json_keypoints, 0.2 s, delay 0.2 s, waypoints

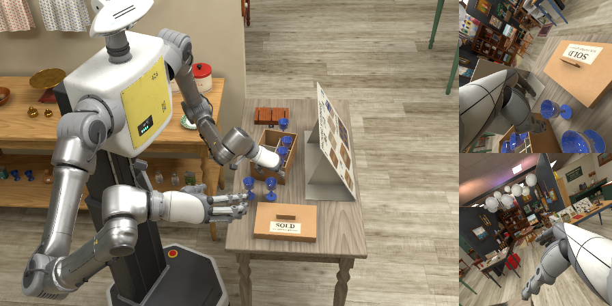R 530 -293 1410, 22 88 -43, 98 -17 14, 104, tips 9 -10 133, 25 112 135, 7 113 135, -11 113 131. L 413 265 921, -5 34 -94, -99 -14 0, 40, tips 12 -12 134, 16 -90 136, 7 -47 80, -11 -44 71. Base. Camera 948 -977 2238, -37 65 -66, 89 45 -6
{"right": {"points": [504.4, -398.0, 1461.2, 469.9, -281.8, 1401.8, 590.6, -303.3, 1418.5], "thumb": [8.8, -10.0, 133.1], "index": [24.9, 112.2, 134.9], "middle": [6.5, 112.7, 135.3], "ring": [-11.4, 113.1, 131.3]}, "left": {"points": [418.7, 223.2, 1033.9, 383.2, 260.4, 921.3, 442.7, 268.9, 921.5], "thumb": [12.2, -12.0, 134.2], "index": [16.4, -89.7, 135.5], "middle": [6.5, -46.9, 79.9], "ring": [-11.0, -43.5, 70.8]}, "base": [0.0, 0.0, 0.000]}

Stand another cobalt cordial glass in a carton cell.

{"right": {"points": [504.3, -397.3, 1461.4, 469.9, -281.2, 1401.8, 590.6, -302.7, 1418.7]}, "left": {"points": [417.5, 224.1, 1025.0, 382.2, 260.7, 912.3, 441.7, 269.3, 912.4], "thumb": [12.6, -12.9, 134.2], "index": [16.5, -88.9, 135.7], "middle": [6.5, -46.9, 80.0], "ring": [-11.0, -43.6, 70.0]}, "base": [0.2, 0.5, 0.000]}
